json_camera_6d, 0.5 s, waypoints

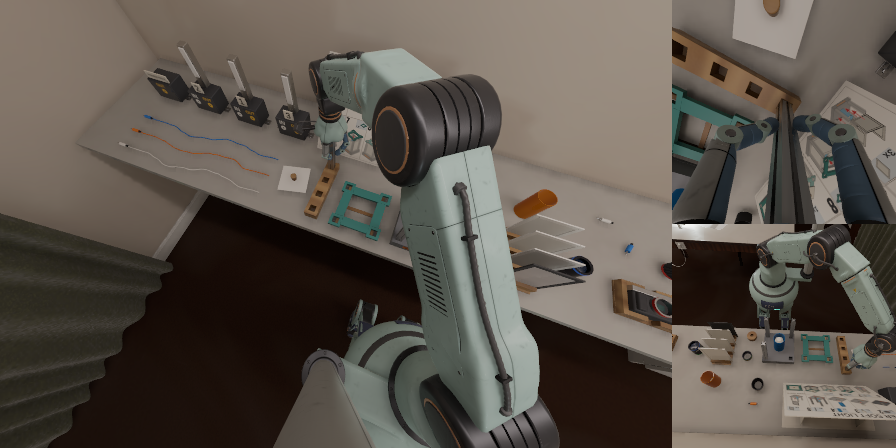R -15 -232 726, 0 35 94, 36 -87 33, 20, tips 0 -15 147, 17 10 147, -16 9 147. Base. Camera 702, 0 -36 -93
{"arm": {"position": [-0.015, -0.232, 0.726], "rotation": [-0.931, -0.341, 0.128, 0.364, -0.871, 0.331], "gripper": 0.020, "thumb": [0.000, -0.015, 0.147], "index": [0.017, 0.010, 0.147], "middle": [-0.016, 0.009, 0.147]}, "base": [0.000, 0.000, 0.000]}

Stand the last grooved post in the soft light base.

{"arm": {"position": [-0.010, -0.244, 0.686], "rotation": [-0.931, -0.341, 0.128, 0.364, -0.871, 0.330], "gripper": 0.001, "thumb": [0.000, -0.003, 0.140], "index": [-0.001, 0.000, 0.137], "middle": [0.002, -0.001, 0.137]}, "base": [0.000, 0.000, 0.000]}
